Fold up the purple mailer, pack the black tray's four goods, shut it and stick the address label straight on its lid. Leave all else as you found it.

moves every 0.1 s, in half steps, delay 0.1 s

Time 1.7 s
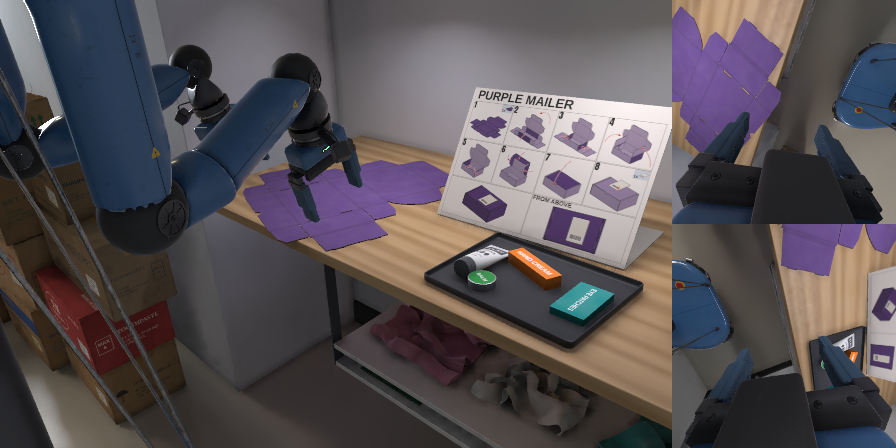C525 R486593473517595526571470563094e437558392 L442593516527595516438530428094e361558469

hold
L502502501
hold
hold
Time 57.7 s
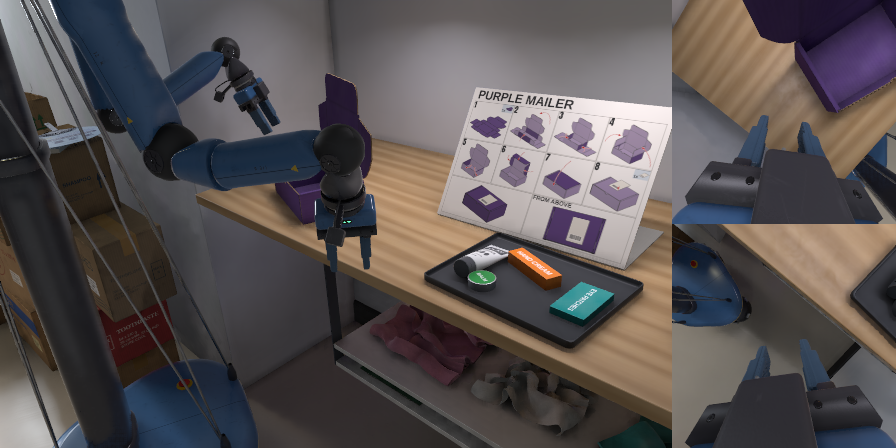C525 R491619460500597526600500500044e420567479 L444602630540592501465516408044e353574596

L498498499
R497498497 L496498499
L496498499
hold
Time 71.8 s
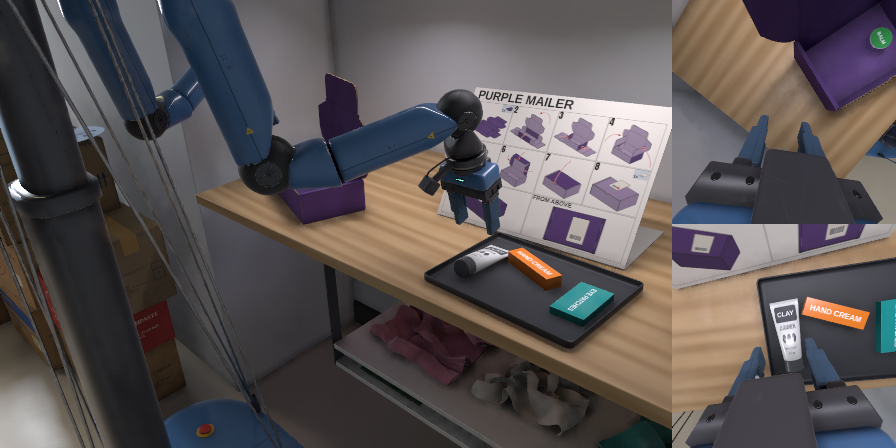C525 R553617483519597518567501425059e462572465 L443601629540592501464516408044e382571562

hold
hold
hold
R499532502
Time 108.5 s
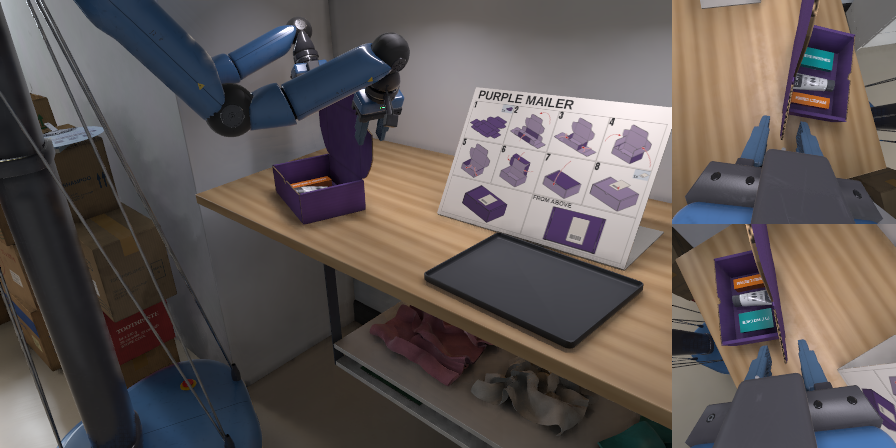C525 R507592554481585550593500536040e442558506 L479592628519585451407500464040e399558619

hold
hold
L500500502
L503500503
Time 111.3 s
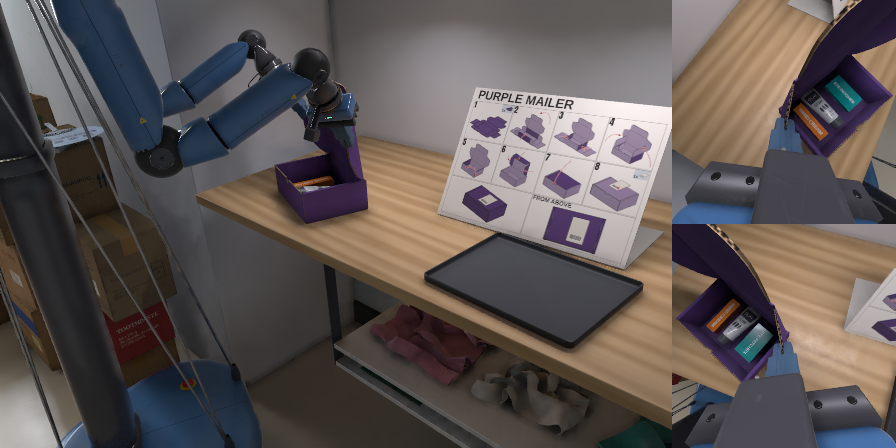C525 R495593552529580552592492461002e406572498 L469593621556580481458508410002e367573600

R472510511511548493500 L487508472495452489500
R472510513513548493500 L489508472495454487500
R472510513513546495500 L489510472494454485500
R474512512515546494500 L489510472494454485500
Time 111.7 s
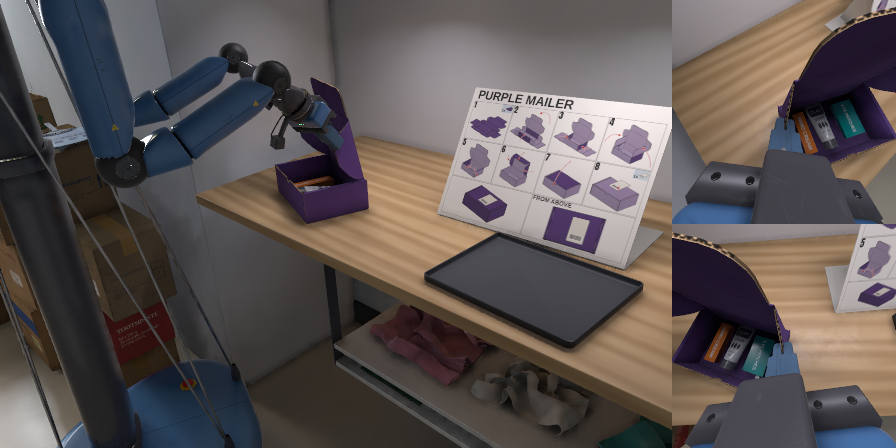C525 R489594554552574543569492429002e391574493 L466594615567574503495508400002e352574594

R474516512518544489500 L487514472493456481500
R472518511519542485500 L485516473494460477500
R470526505521534478500 L482524476497466470500
R469532499522524472500 L478530479502476465500
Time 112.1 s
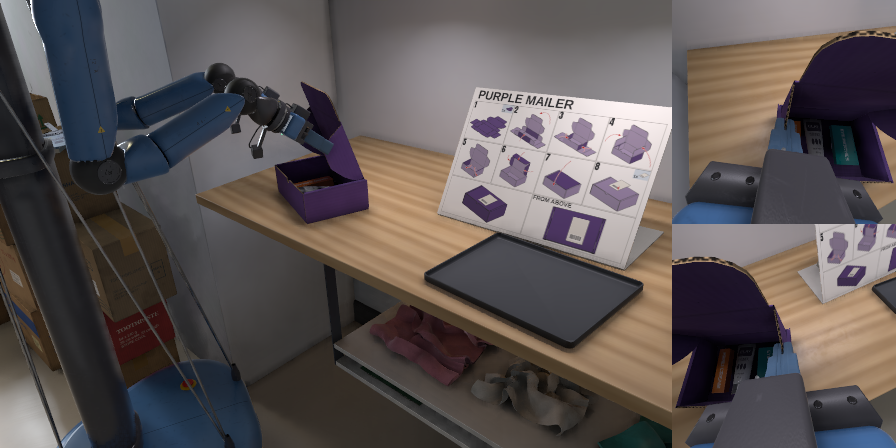C525 R483597557572563530540498408002e384573485 L463597610573563525531502405002e341573594

R472534494519512469500 L478532485508488463500
R478536493515502468500 L479532491510498465500
R482534492511498470500 L482532494511502469500
R486532493508500473500 L486530495510502473500
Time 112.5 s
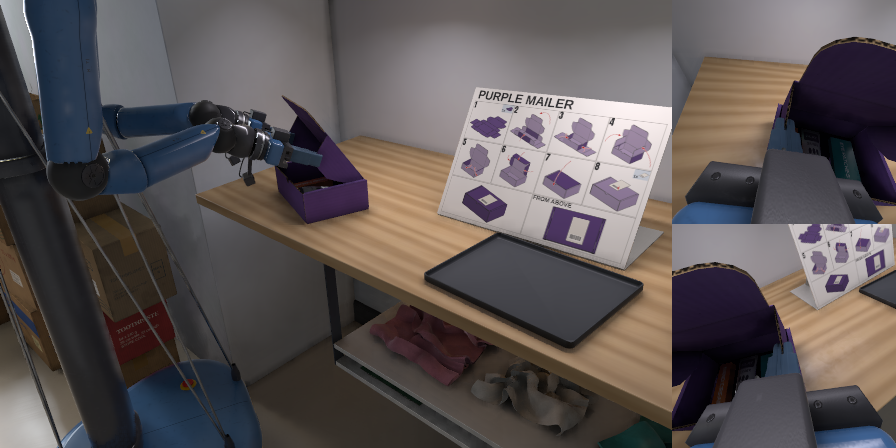C525 R478604556588538529530504405002e379571476 L458604606585539537541497409002e331571598

R488530495508500475500 L487528497510500475500
R489528497509498477500 L488526495509502477500
R491518498505498486500 L493516496505502486500
hold
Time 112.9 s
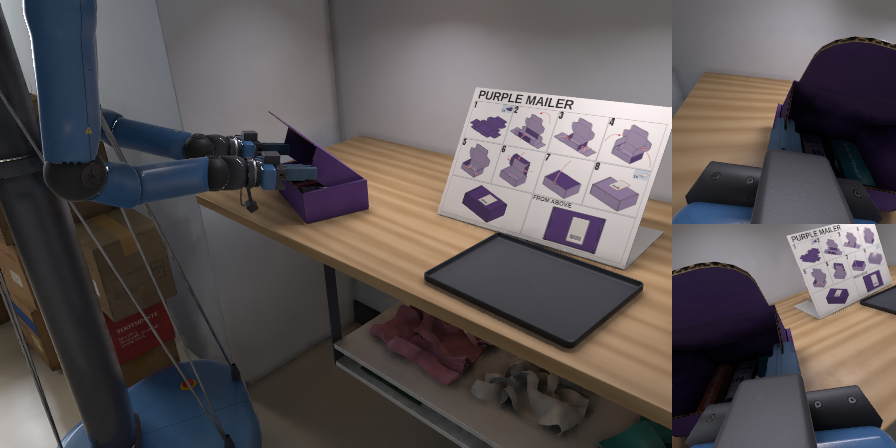C525 R475610555593517532532504405002e379571474 L456610605591518538539496408002e330570600

hold
hold
R498500500499500502540
R498500500499500502540
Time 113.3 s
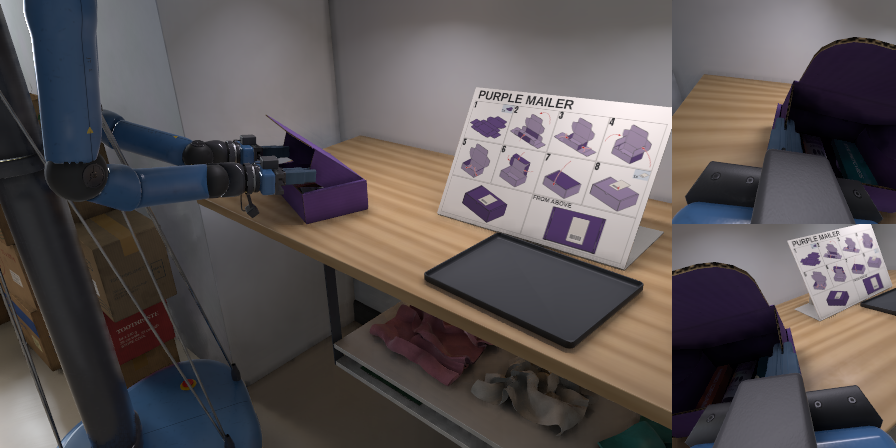C525 R474611555593515533532504405002e380571474 L455611605591515538539496408002e330570600

R498500500499498502540
R491500496498498500540
R463492484497500503540
R440484471491502506540
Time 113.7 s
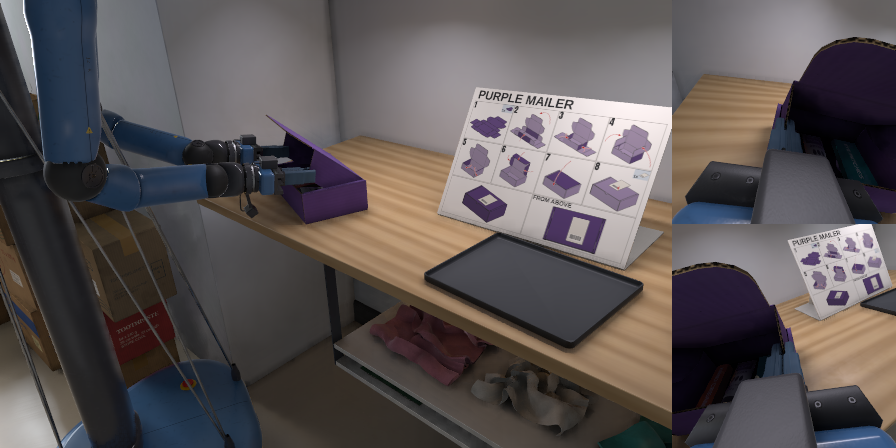C525 R473611555593515533533504406013e379571473 L455611605591516538539496408002e330570600

R456480461478504511531
R484476459467506516500
R498476459462506520500
R501478463460506522500
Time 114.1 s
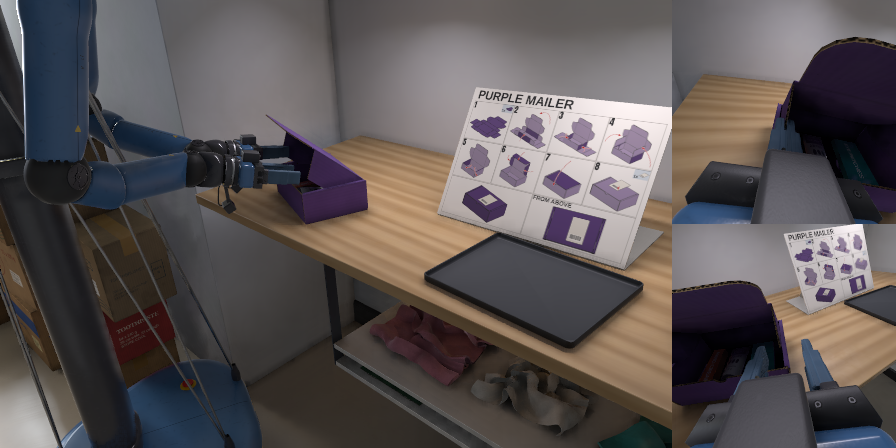C525 R464606546592530525530488405058e376566461 L455611605591516538539496408002e330570600

R502476465460506520500
R502472467459502518500
R505466476459494518500 L500500500
R507460488459486518500
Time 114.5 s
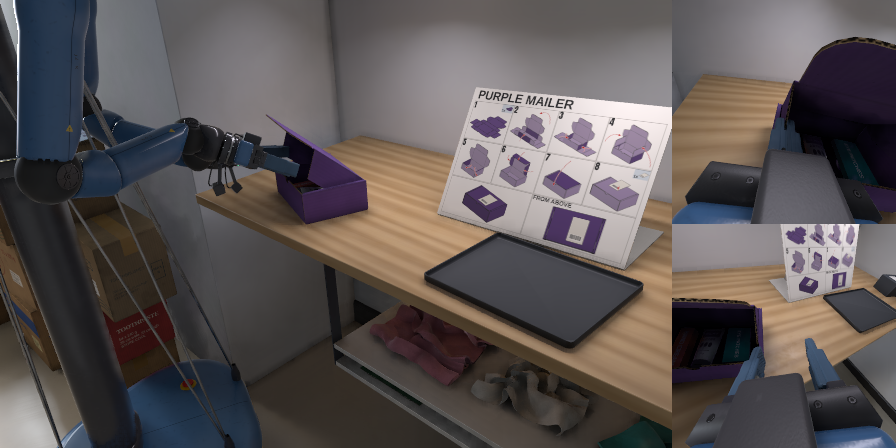C525 R465601539587548512530467410058e375566462 L455611605591516538539496408002e330570600

R511454503461474516500
R512450518464464513500
R512450524466460512500
R512450526468458514500
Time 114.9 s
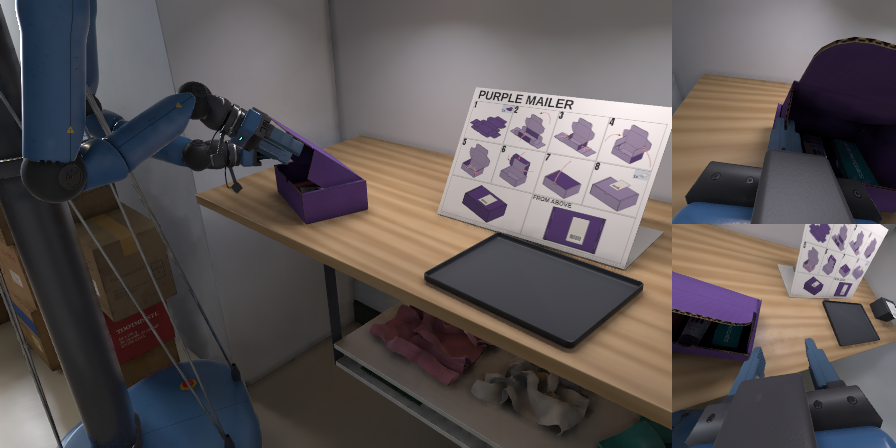C525 R467591539578561512550449431058e374568469 L455611605591516538539496408002e330570600

R512450526470456513500
R512450526470456511500
R511452530468456512500
R509456537468458512500
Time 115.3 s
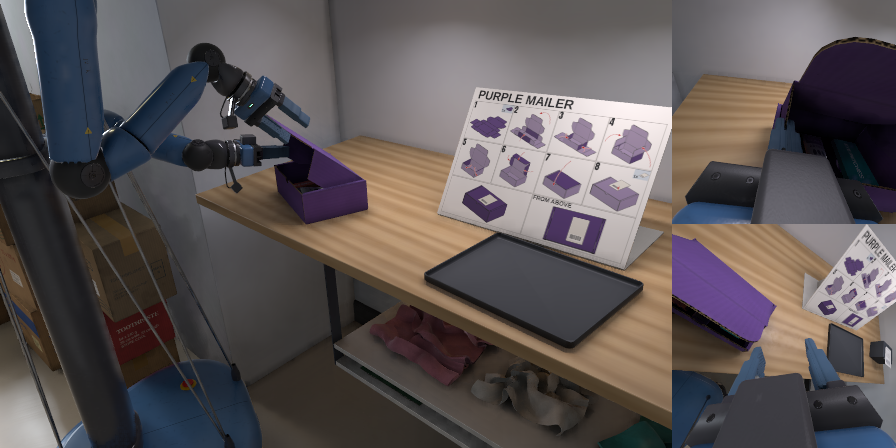C525 R469580545566572520574442465058e380572481 L455611605591516538539496408002e330570600

R505470556470458511500
R499488581470458511500
R493506605469462509500
R489518614473464509500
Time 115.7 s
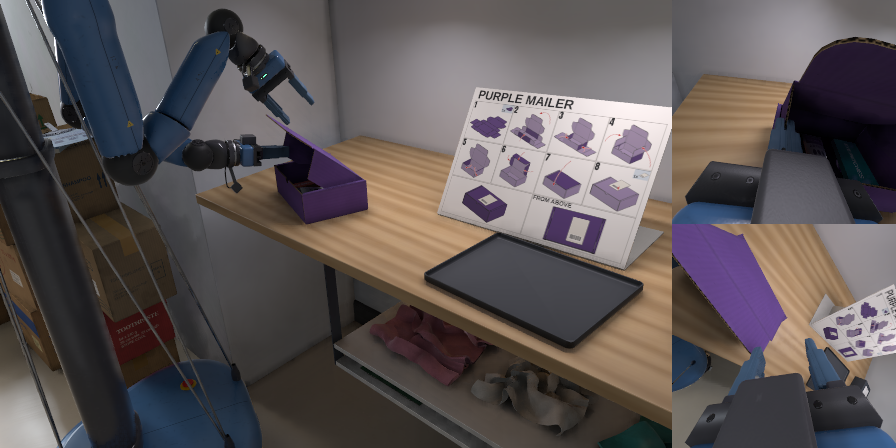C525 R470574560551584520584447510058e400573503 L455611605591516538539496408002e330570600

R480530585480474509500
R471540548485484508500
R469544516496492499500
R472546496505498488500
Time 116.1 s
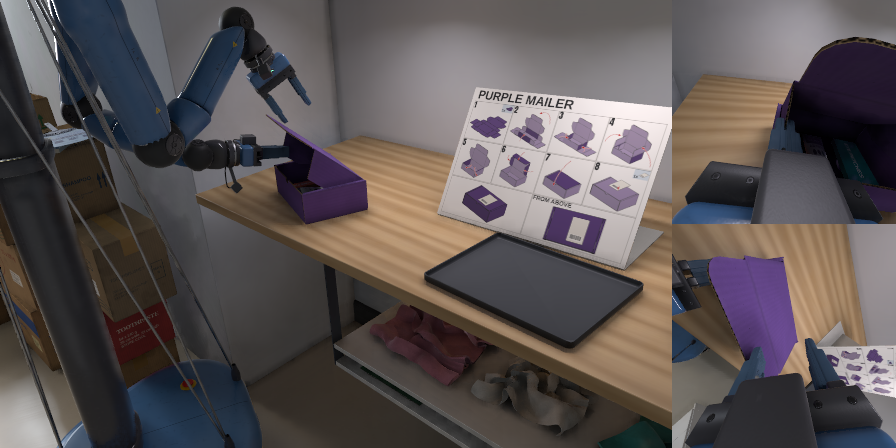C525 R466580576543589515583454531058e404571511 L455611605591516537538496408002e330570600

R481548490511500479500
R490550494513500470500
R501546498512500466500
R508536500511500470500
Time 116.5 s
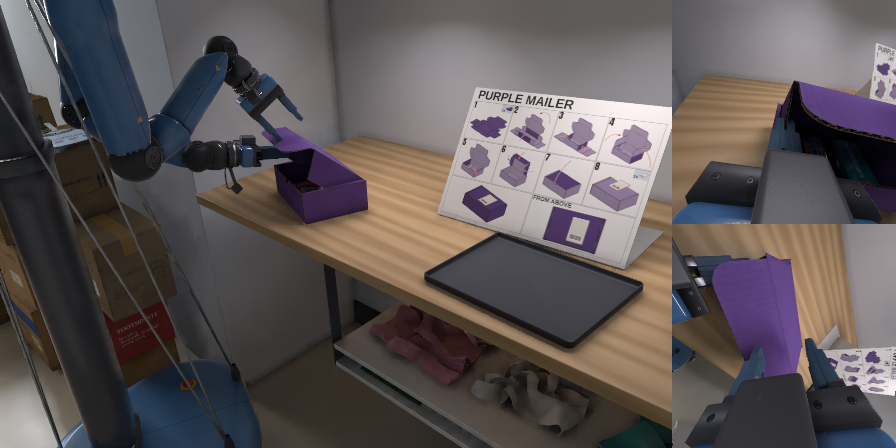C525 R461590576556580521575440528058e395574498 L455611605591515538539496408002e330570600

R500506498505498488500
R490480494497498505500
R490480494498500509500
hold
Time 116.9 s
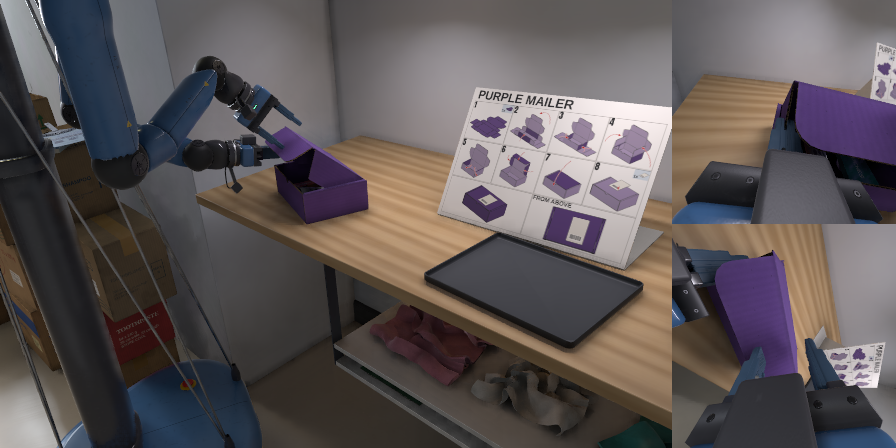C525 R461591576564573525568432527058e392574492 L455611605591516538539496408002e330570600

hold
hold
L498500499500500500523
hold
L497498497
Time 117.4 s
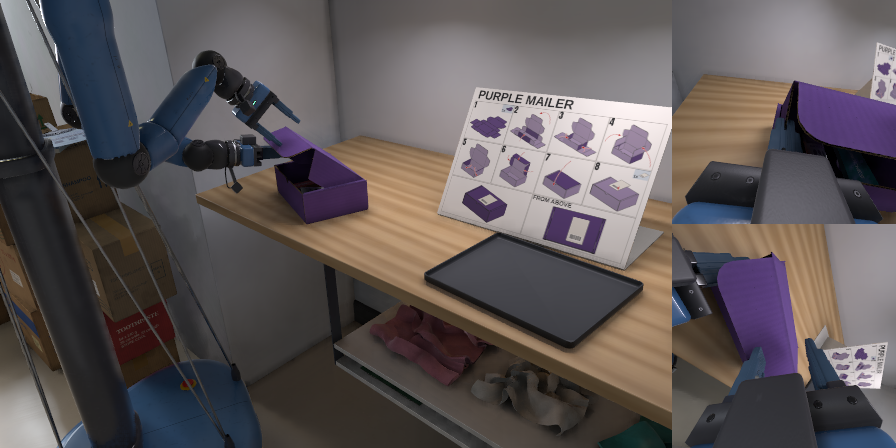C525 R461590575562574525569433527058e392574493 L455611605591516538539496408002e330570600

hold
L497500497
hold
L498500499
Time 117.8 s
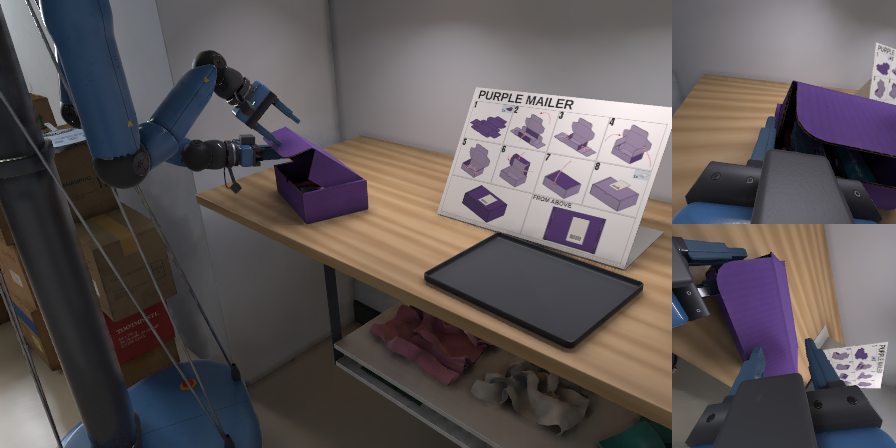C525 R460590575562574525569433527058e392574493 L455611604591516538539496408025e330570600

L493498496500498500500
L464492488501498504500
L437488485502498510500
R498506499500500498500 L444490507510494522500
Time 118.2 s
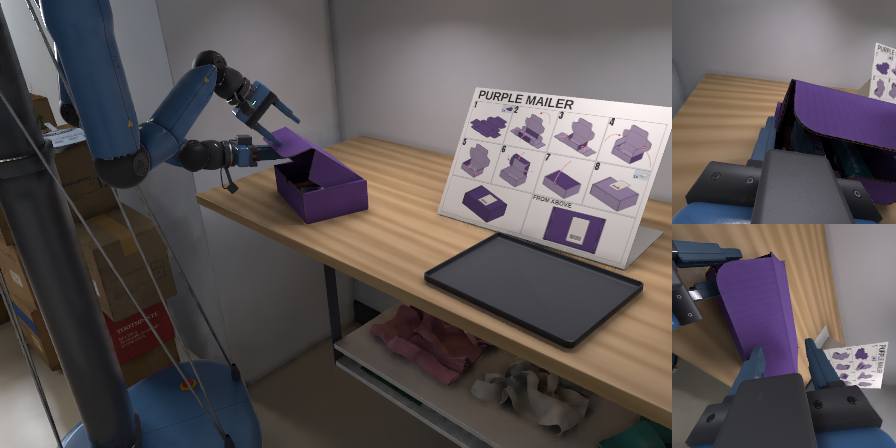C525 R461590575562574525570433526058e392574493 L451610603591517539540497408025e327569603

R495512497499500496500 L469492532515490536500
R495514495501500494500 L483492541516490541500
R495514495503500495500 L488494542517492543500
R495516495501500496500 L490494544515494544500
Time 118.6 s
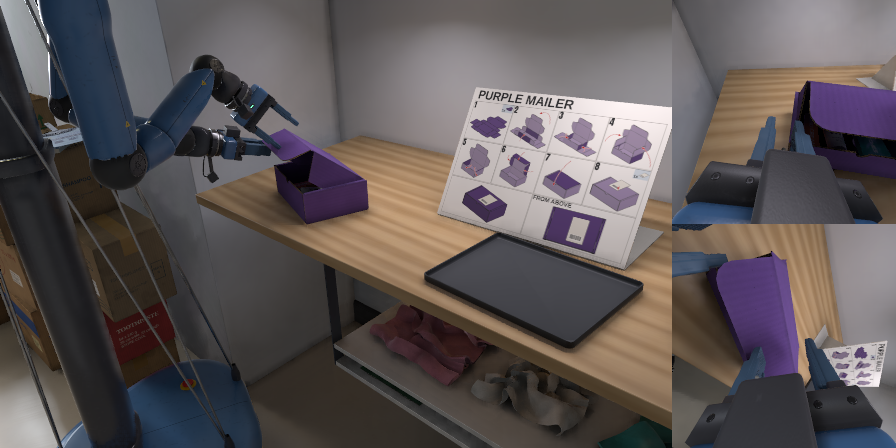C525 R459592575564573525568431526058e391574491 L442608608582534546544515411025e321567605

R495514495501500496500 L496494542515498544500
R493514496501500496500 L510494541512510542500
R493514498501500496500 L526494539508522539500
R498508499 L539496532500532535500
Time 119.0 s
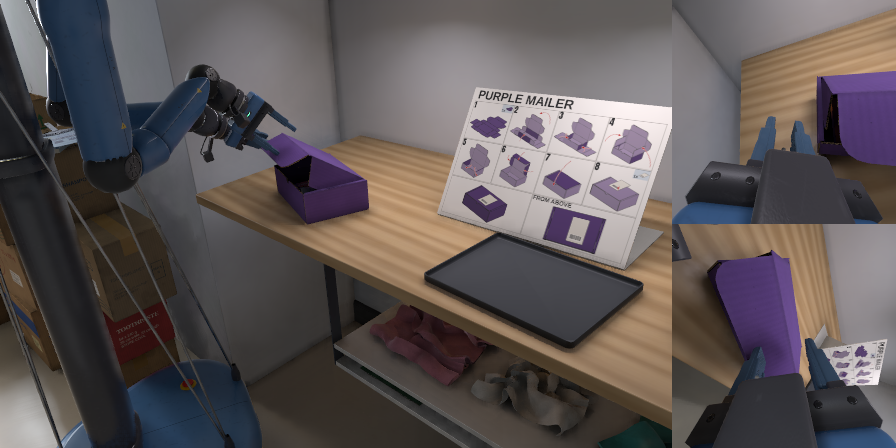C525 R458595574566570526566429525058e390573487 L441607617568554550534538414025e323568598

L548498521495538530500
L554496518492542527500
R500502500 L558498519492546525500
L560498516492548525500
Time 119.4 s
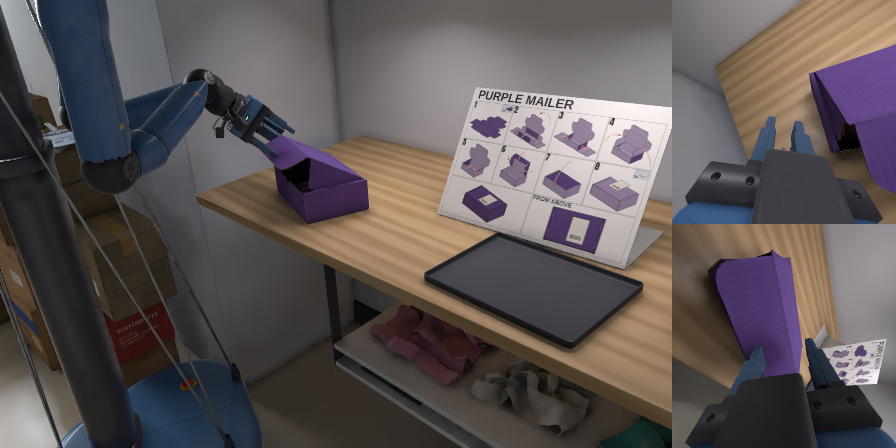C525 R457596574567569526565428525058e389573486 L452606623564571530500539408025e336572591

L559498514490550527500
L563498507492552525500
L571500497495552522500
L585504475497552515500
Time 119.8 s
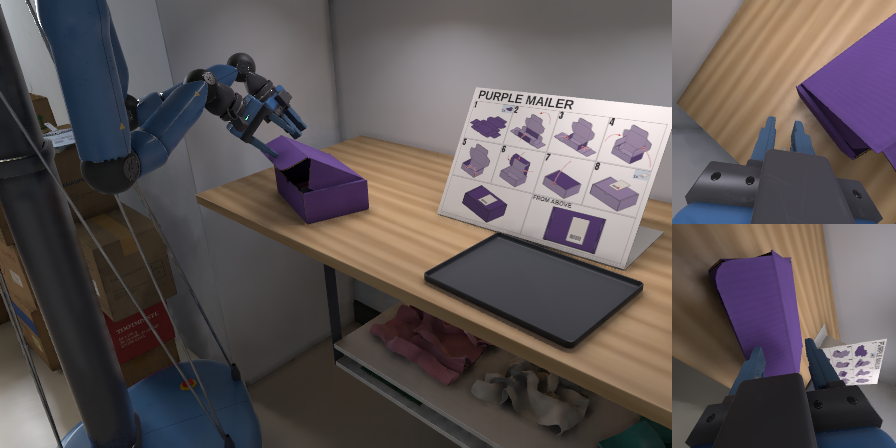C525 R457596573567570526565428525058e389573486 L465606626556583501458529414025e360573597

L597510452501554506500
L603516434502554501500
L603520425502552500500
L584528422502538500500
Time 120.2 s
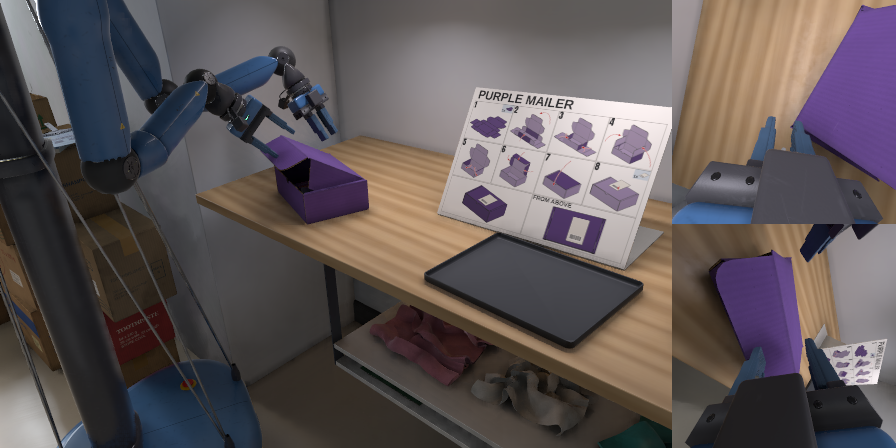C525 R457596574567570526565428525058e389573486 L486608617545587480425525439025e384568604

L557538422502520500500
L536546421
L528548421500502500500
L513542433
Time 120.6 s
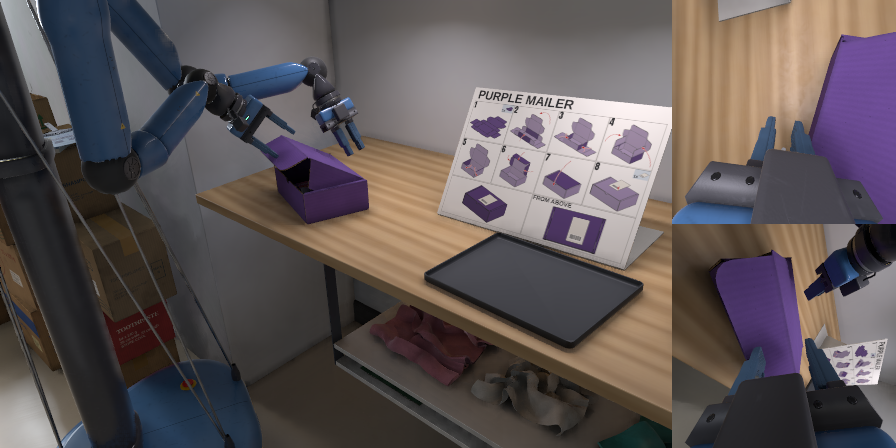C525 R457596574567570526565428525058e389573486 L501616600540587472415525454025e398562602

L495528454
L488516476
L494504491
hold
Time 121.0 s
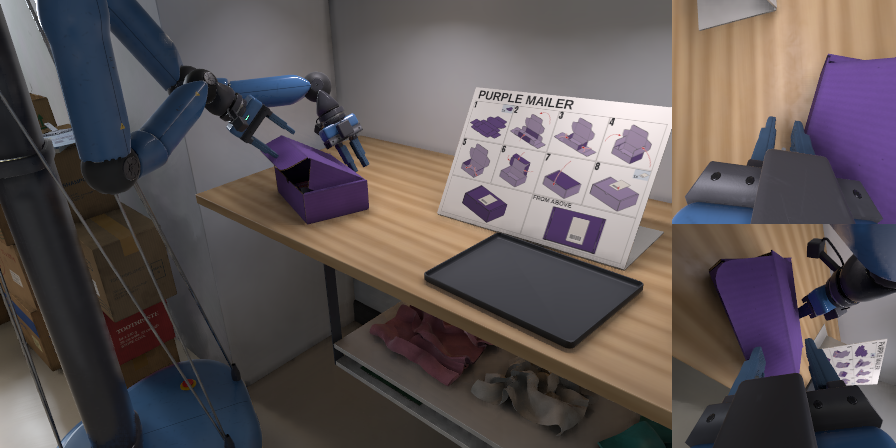C525 R457596574567570526565428525058e389573486 L502622590540587472414525455025e399562598

hold
R504502501 L498504499
R514512505503502495500
R525524508502504493500
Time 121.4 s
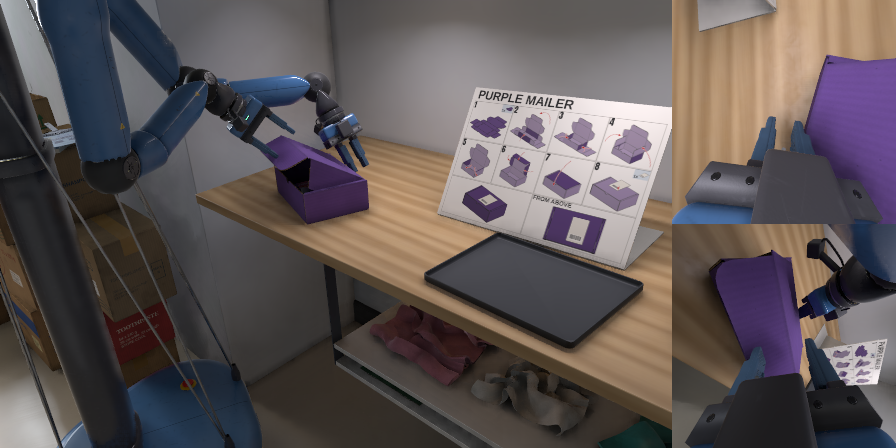C525 R457596574567570526565428525059e389573486 L502622589540587472414525455024e399562598

R531528511
R534528512500500502500
R534532512497500511500
R529536509494500518500
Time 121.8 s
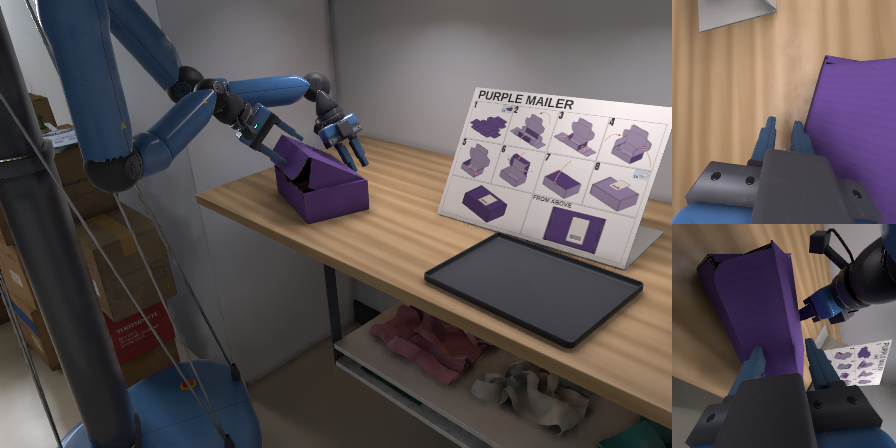C525 R463602575568569526564427524059e390574489 L502622589541587472414525455024e399562598

R520536505491500523500
R511534503489502530500
R505536503488502534500
R502534501487500532497
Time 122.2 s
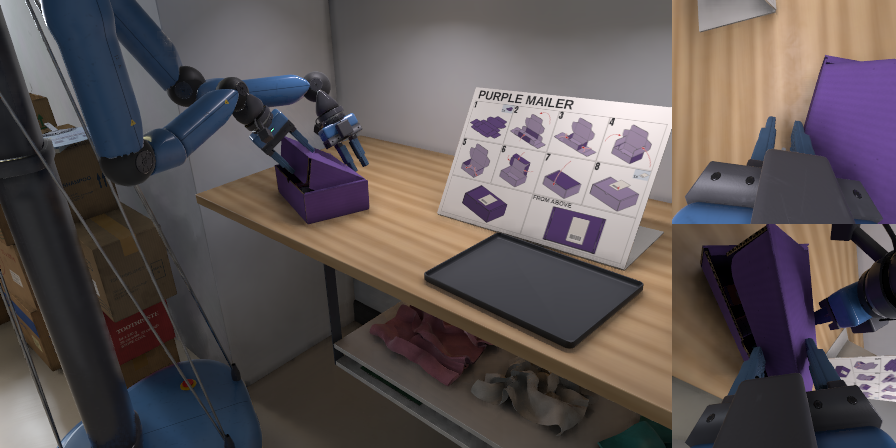C525 R466610577554582520577442528059e394574497 L502622589540587472414525455025e399562598

R502522501493500520508
hold
hold
hold
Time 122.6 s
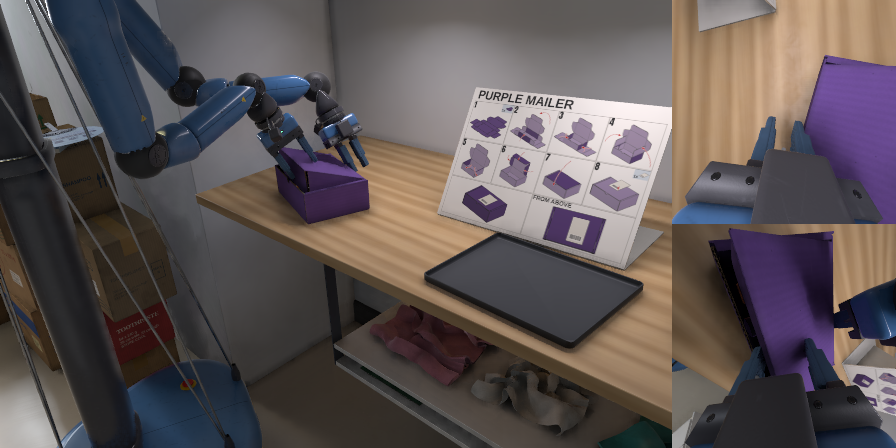C525 R467614577542590515584456531058e398573502 L502622589540587472414525455025e399562598

R502502500500500500490
R502502500500500500490
hold
R502504500500500500504
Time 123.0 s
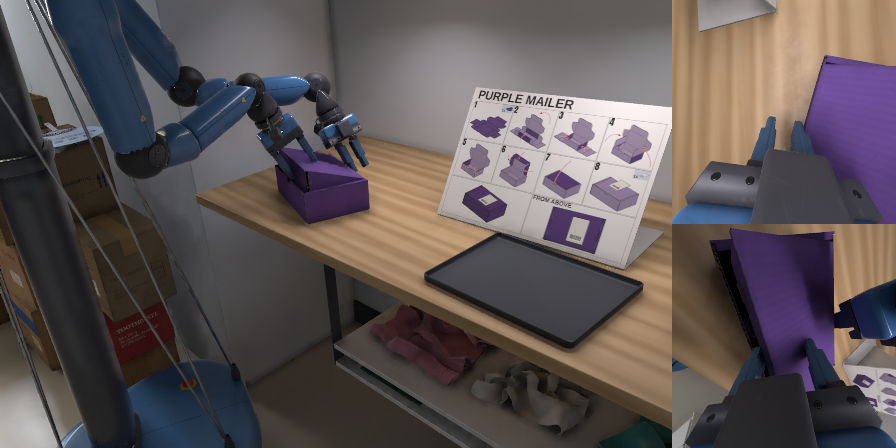C525 R467614577542590515584456531054e398573502 L502622589540587472414525455025e399562598

R500504500
R500502500
hold
hold
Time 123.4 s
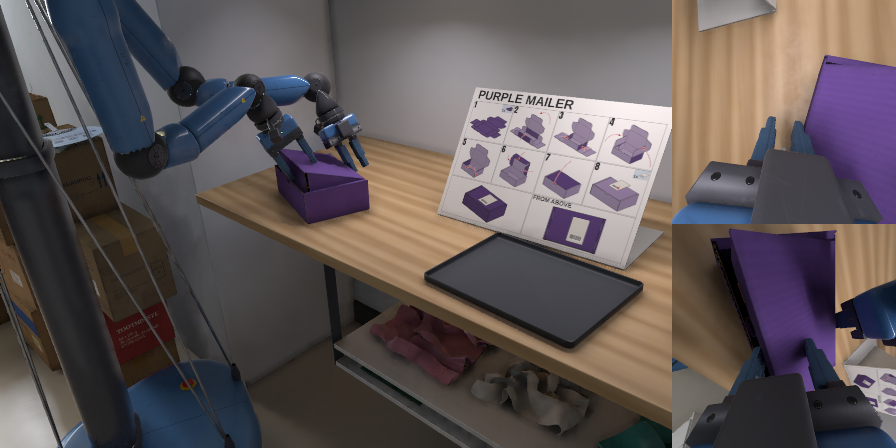C525 R466615577541590515584456531058e398573502 L501622589540587472414525455025e399562598

R491496496498498509512
R477496491494496516500
R475514490492498518500
R477534491492500518500
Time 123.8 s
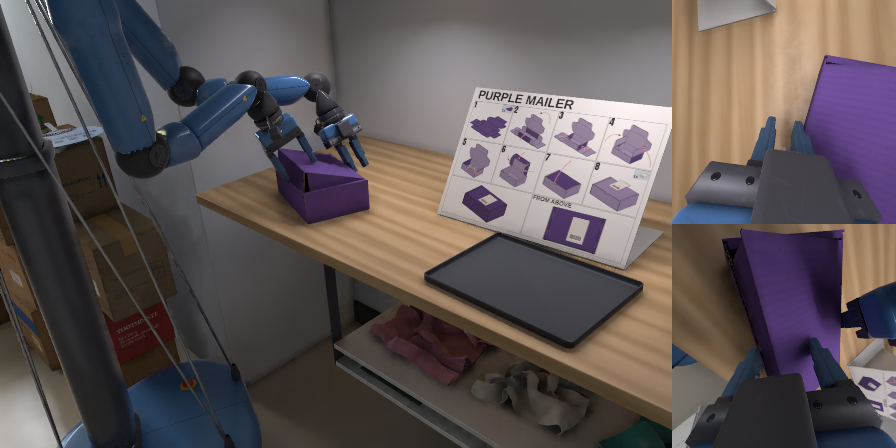C525 R464614575535593514586462534070e399573503 L502622589540587472414525455025e399562598

R484544492494500516500
R490540494497500511500
R495524497
R498510499
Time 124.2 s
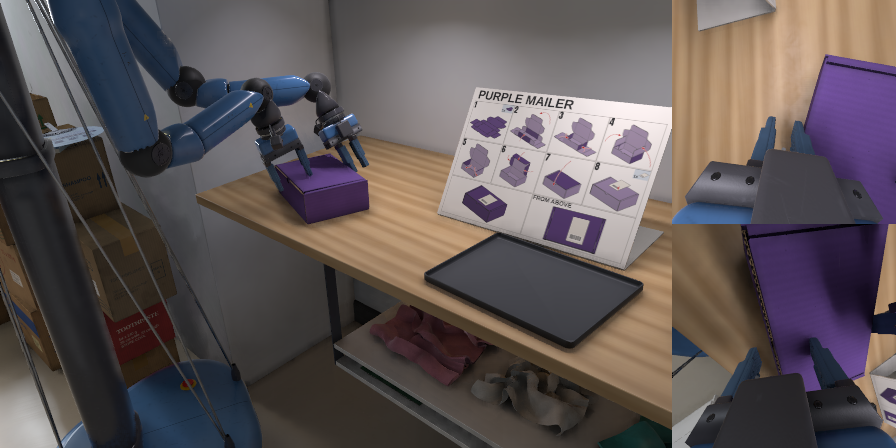C525 R460622574525596510590473535070e400573504 L501622589540587472414525455025e399562598

hold
hold
R493472498499500502460 L494470526500500500506
R488438495 L487440555
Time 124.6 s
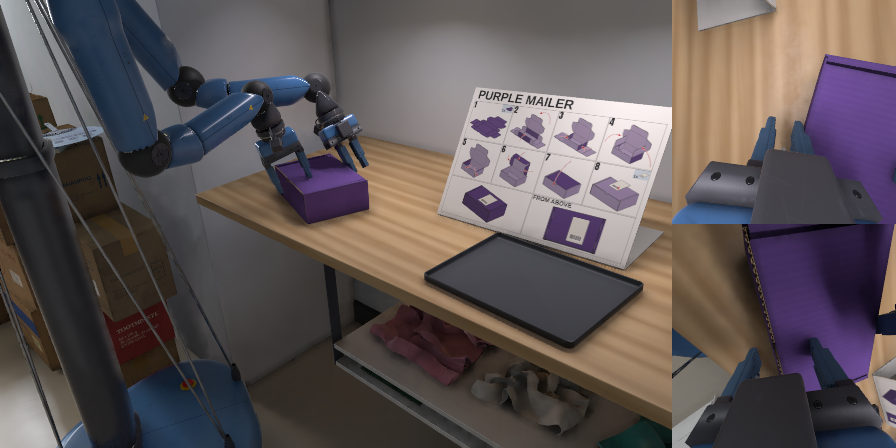C525 R460622574525596510590474535070e399573503 L501622590540587472414525455025e398562599

R487420497 L481426564
R493426489501502498500 L471430559502500500500
R533458457506516484500 L445448546506498499500
R573494420511530470500 L419468532508498498500
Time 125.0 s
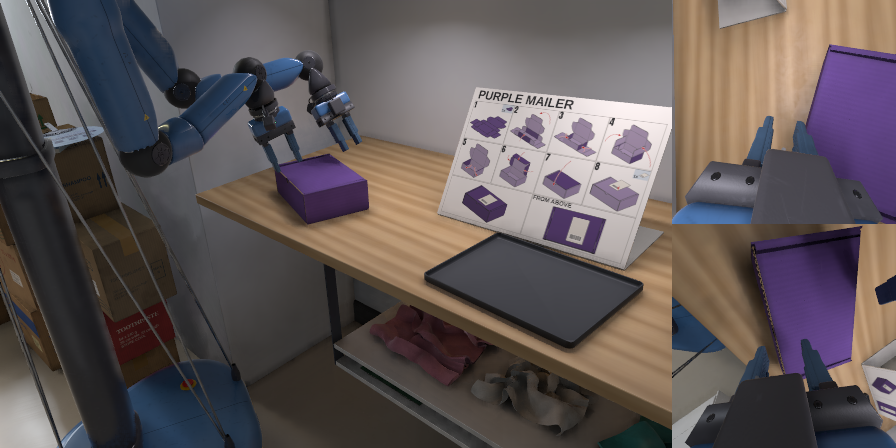C525 R458608572525596510590473535040e399573503 L497609601540587472414525455031e395564602

R587502401513534462500 L406480521510498498500
R586494395514534455500 L401486516512498499500
R581484392511532454500 L399490514512498499500
R579474392509530453500 L399490516512500497500
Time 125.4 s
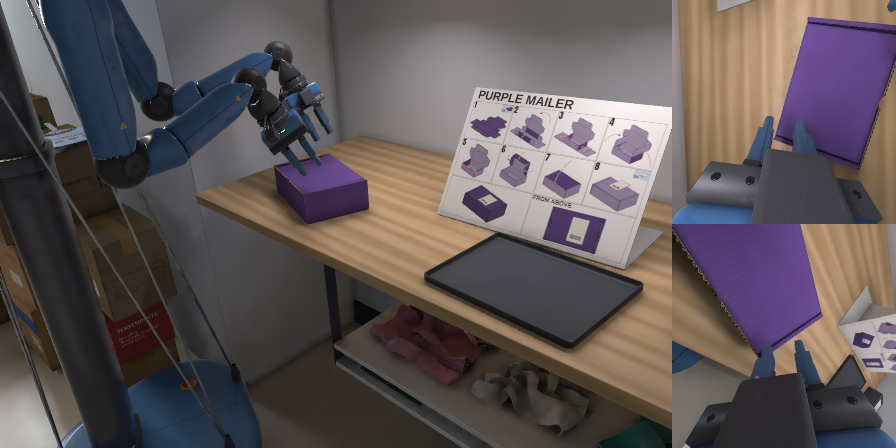C525 R475607553551585510585448509031e390574491 L477604607542588480416530455031e377571600

R574464391509526451500 L399492516512500497500
R568456391508522447500 L409492514512498497500
R564448392505518443500 L445494509
R561444395501514444500 L482498502
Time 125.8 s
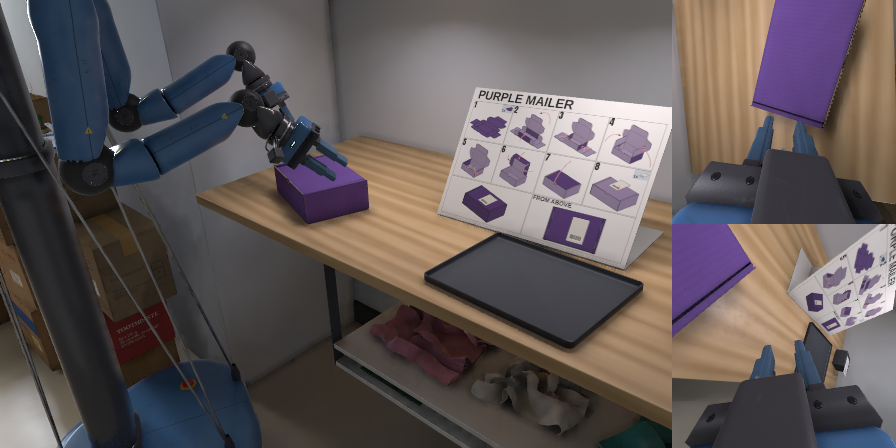C525 R492600529579561502561421490031e378572484 L455602610544589488417536458031e357574595

R558448408497508445500 L498500500
R553454423494502448500
R547464441492494457500
R543476457491488463500
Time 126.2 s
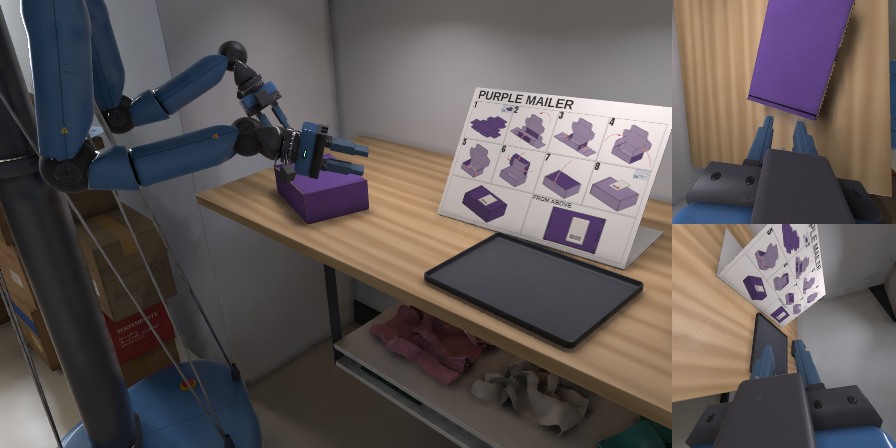C525 R504589508597525496524404488031e371571487 L453601610544589489417536458031e354574594

R540492468491484471500
R539504474491482480500
R539512476492480483500
R544524477491476490500
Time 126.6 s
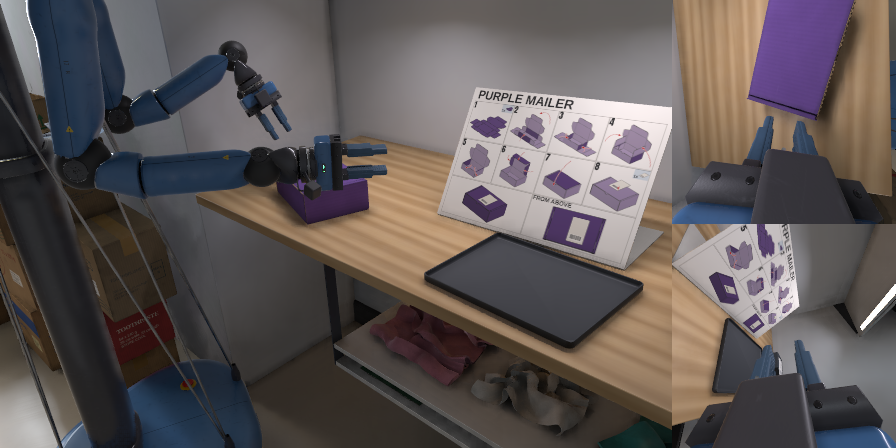C525 R514587501600503507503400496031e376572492 L453601611544589489417536458031e354574594

R549540474493472498500
R554552466495468503500
R556556451496464509500
R550554443497464515500
